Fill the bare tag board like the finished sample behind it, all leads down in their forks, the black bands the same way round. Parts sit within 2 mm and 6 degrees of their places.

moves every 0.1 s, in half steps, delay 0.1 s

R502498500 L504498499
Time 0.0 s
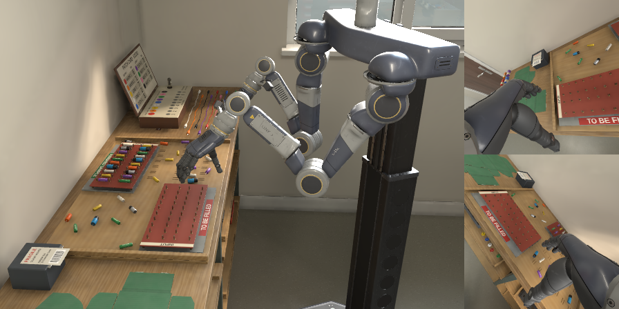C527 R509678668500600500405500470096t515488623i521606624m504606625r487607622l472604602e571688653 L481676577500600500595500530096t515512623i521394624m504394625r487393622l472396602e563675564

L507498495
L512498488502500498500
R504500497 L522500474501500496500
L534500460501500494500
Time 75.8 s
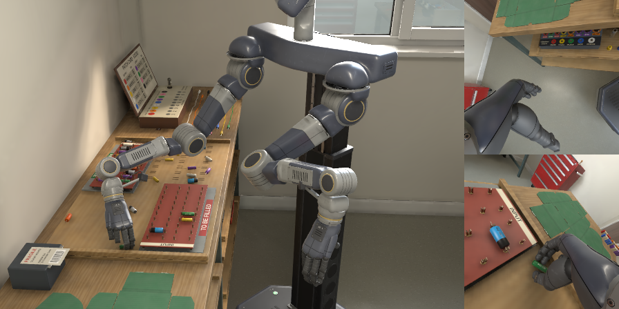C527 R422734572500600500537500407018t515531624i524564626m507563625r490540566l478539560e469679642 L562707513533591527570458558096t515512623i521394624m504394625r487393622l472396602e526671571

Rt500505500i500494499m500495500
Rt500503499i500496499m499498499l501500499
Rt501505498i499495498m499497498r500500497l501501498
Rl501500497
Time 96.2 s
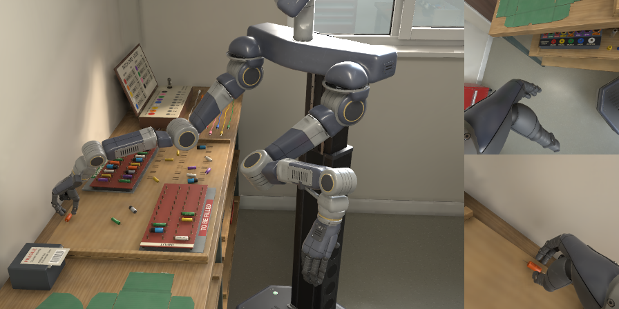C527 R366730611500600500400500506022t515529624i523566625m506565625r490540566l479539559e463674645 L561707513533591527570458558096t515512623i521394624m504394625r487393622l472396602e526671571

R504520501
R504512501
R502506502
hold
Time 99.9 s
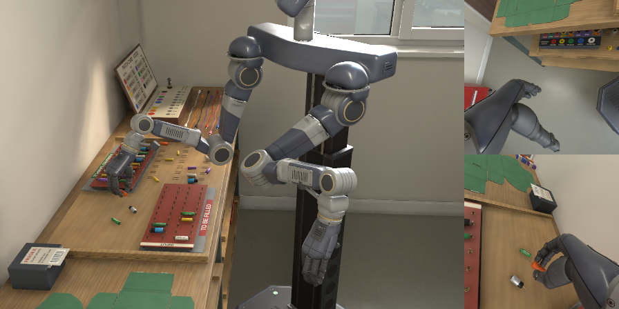C527 R414715619499600500432499426011t515532625i524558625m507557625r490541559l479541554e494699663 L561707513533591527570458558096t515512623i521394624m504394625r487393622l472396602e526671571

R573500511500466498500
R573500513500464498500t502508498r499501499l500500499
R571498513500464500500
R571498513500464500500
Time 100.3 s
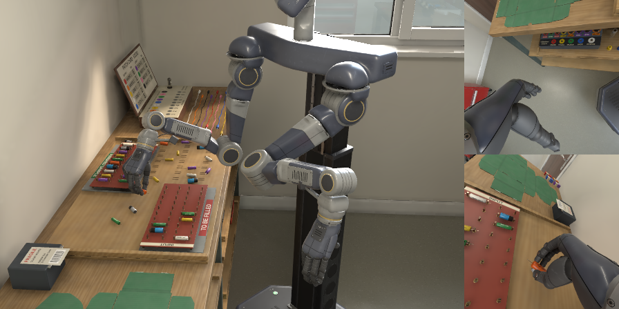C527 R430715622499600500454499411011t515532625i524559625m507557625r490541559l479541554e502701666 L561707513533591527570458558096t515512623i521394624m504394625r487393622l472396602e526671571

R573500513500464498500
R566504510500466498500
R554508510500468498500
R540518508502474498500
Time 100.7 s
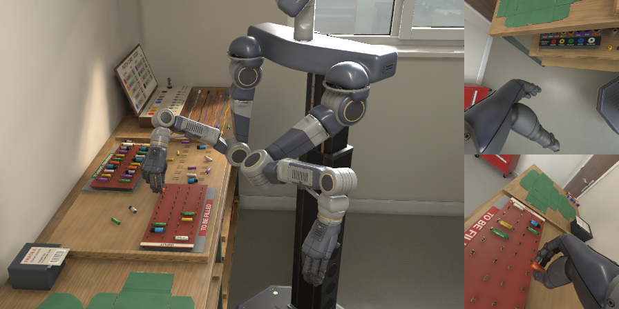C527 R445716624499600499479499402011t515532625i524559625m507556625r490542559l478541553e510702667 L562707513533591527570458558096t515512623i521394624m504394625r487393622l472396602e526671571

R525532506502482500500
R514534502500490500500
R506524501
R502512502
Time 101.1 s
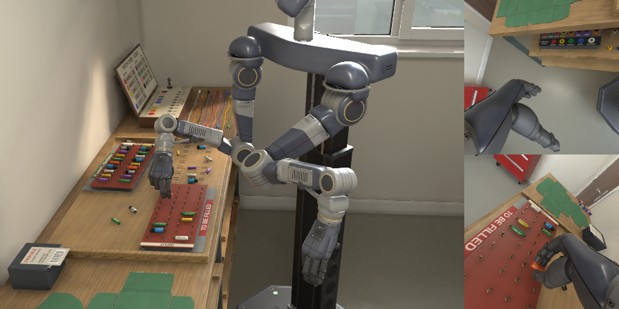C527 R449722625500600500491500400011t515532625i524559625m507556625r490542559l478541553e514703668 L561707513533591527570458558096t515512623i521394624m504394625r487393622l472396602e526671571

hold
hold
hold
R502504498500494500500
R501510494500488500500
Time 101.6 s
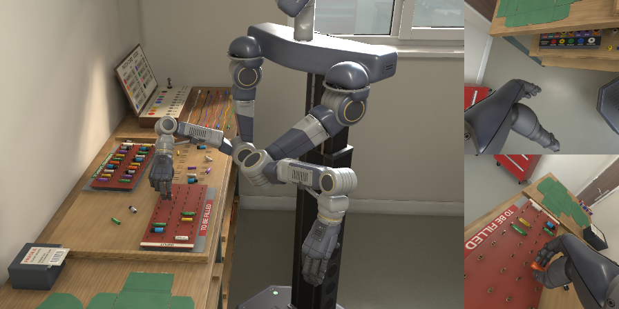C527 R449723625500600500491500400011t515532625i524559625m507556625r490542559l478541553e515703668 L561707513533591527570458558096t515512623i521394624m504394625r487393622l472396602e526671571

R501514496500490500500
R500516500t500508498
R502514502
R502510502
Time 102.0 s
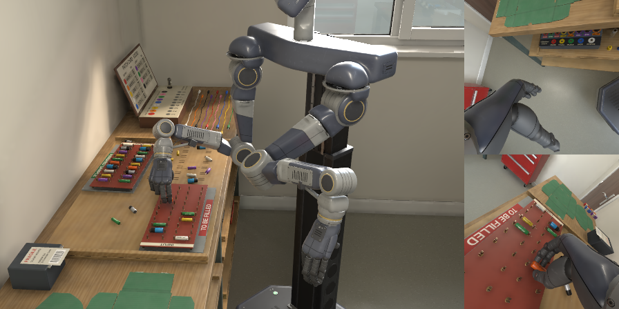C527 R449726624500600500497500400011t515532625i524559625m507556625r490542559l478541553e514703668 L561707513533591527570458558096t515512623i521394624m504394625r487393622l472396602e526671571

R502506500
R500504500
hold
hold
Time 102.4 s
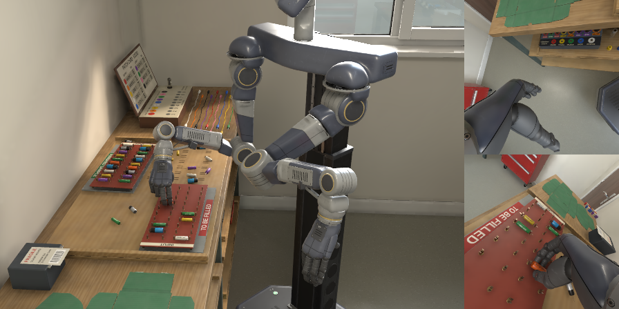C527 R449728624500600500497500400011t515532625i524558625m507557626r490542559l478541553e515703668 L562707513533591527570458558096t515512623i521394624m504394625r487393622l472396602e526671571

hold
hold
hold
R502498500
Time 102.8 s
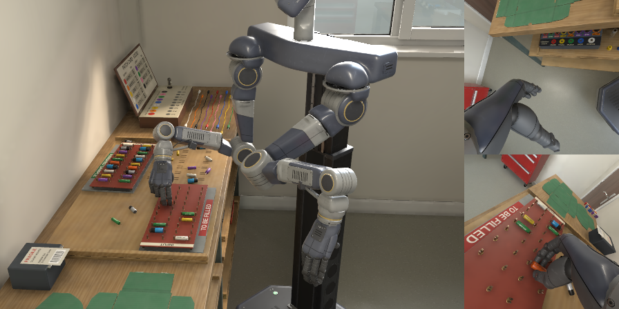C527 R449728624500600500497500400011t515532625i524558625m507557625r490542559l478541553e515703668 L561707513533591527570458558096t515512623i521394624m504394625r487393622l472396602e526671571

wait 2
Rt501504499i500499500m500497499
Rt500501500i500501500m500499500
Rt500499500i500502500m500502500
R502498502t500497500i500503500m500503500
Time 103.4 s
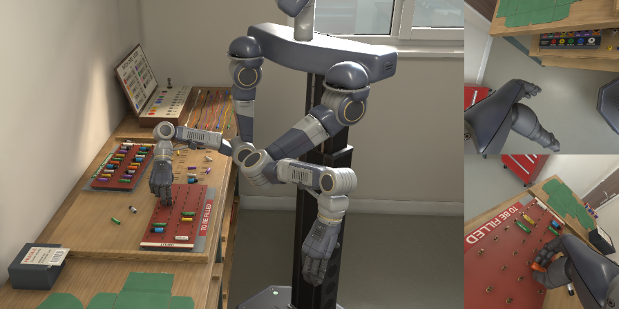C527 R449728624500600500497500400012t515531625i524558625m507557626r490542559l478541553e515703668 L561707513533591527570458558096t515512623i521394624m504394625r487393622l472396602e526671571

Rt500496500i500504500m500504500
hold
Rt500500499m500504500r500500502l500500502
Rt501502499r500499505
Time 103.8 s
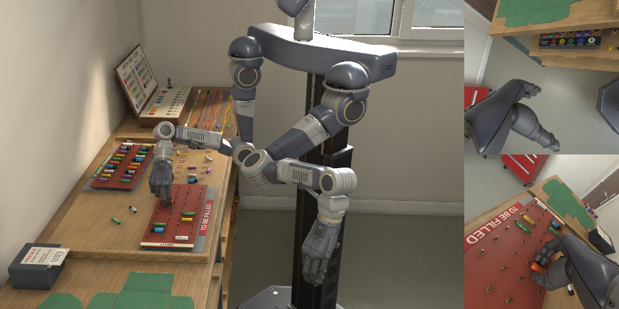C527 R449728624500600500497500400019t514527625i524562625m507561626r490542559l478541553e515703668 L562707513533591527570458558096t515512623i521394624m504394625r487393622l472396602e526671571

R502498502
R503496504t500502500r500499504l500500502
R501492506i500501500r500499503
R501490504t500501500r500500502
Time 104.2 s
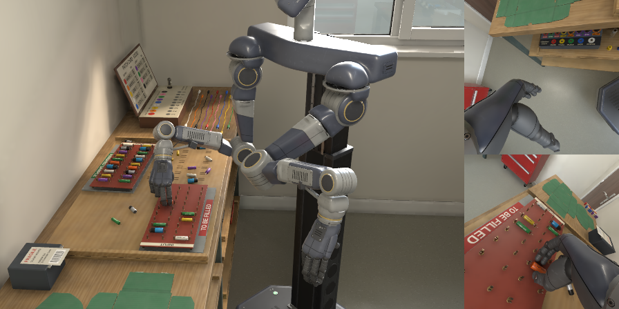C527 R449727624500600500497500400019t515529624i524563625m507563626r490541564l478541556e515703668 L562707513533591527570458558096t515512623i521394624m504394625r487393622l472396602e526671571

R500482502r500500502l500500502
R502470502
R502460502
R502452502
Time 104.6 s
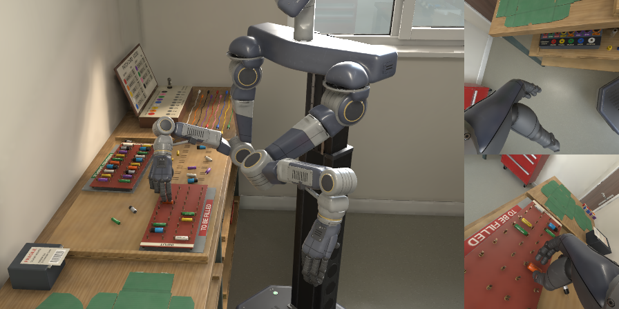C527 R449722625500600500497500400018t515530624i524564625m507563626r490540566l478541558e514703668 L561707513533591527570458558096t515512623i521394624m504394625r487393622l472396602e526671571

R502446502l501499501
R500446500
R500450500
R502456502
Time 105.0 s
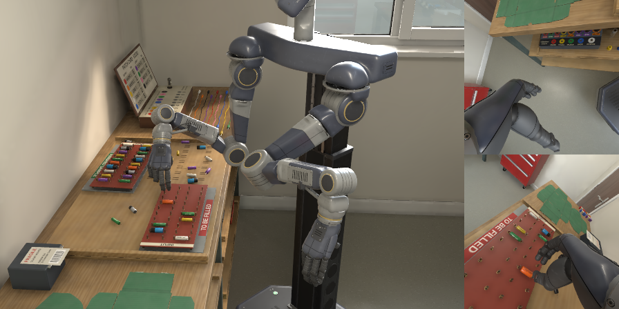C527 R449711624500600500497500400018t515530624i524564625m507563626r490540566l478540559e508702667 L562707513533591527570458558096t515512623i521394624m504394625r487393622l472396602e526671571

R502466500l500499501
R501478496
R501488496
hold
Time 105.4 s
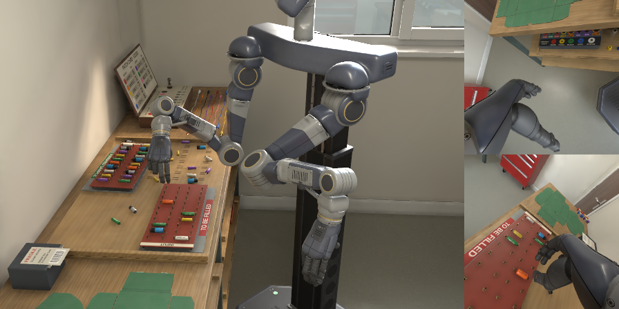C527 R449705624500600500497500400018t515530624i524564625m507563626r490540566l478539560e503701666 L561707513533591527570458558096t515512623i521394624m504394625r487393622l472396602e526671571

hold
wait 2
B499499499
B495494495
B486485487
